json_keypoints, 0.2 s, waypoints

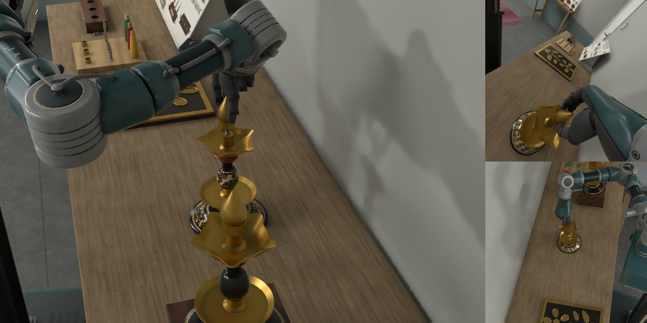R 465 -186 250, -1 0 -100, -21 98 0, 25, tips 15 25 124, 23 66 125, 6 65 125, -10 42 56, -22 42 51. Base. Camera 402 -1246 888, 7 81 -58, 100 -8 0
{"arm": {"points": [466.8, -185.2, 370.0, 469.8, -207.8, 250.0, 460.4, -163.8, 250.0], "thumb": [14.7, 25.3, 124.1], "index": [23.4, 65.8, 125.4], "middle": [5.9, 64.7, 125.2], "ring": [-10.4, 42.1, 56.0], "little": [-21.8, 41.6, 51.3]}, "base": [0.0, 0.0, 0.000]}

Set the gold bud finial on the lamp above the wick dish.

{"arm": {"points": [467.2, -185.3, 363.4, 468.5, -200.6, 243.4, 462.2, -171.0, 243.4], "thumb": [16.3, 44.7, 119.0], "index": [21.8, 54.8, 122.3], "middle": [6.0, 55.3, 121.8], "ring": [-10.6, 42.4, 55.6], "little": [-21.2, 41.0, 51.7]}}
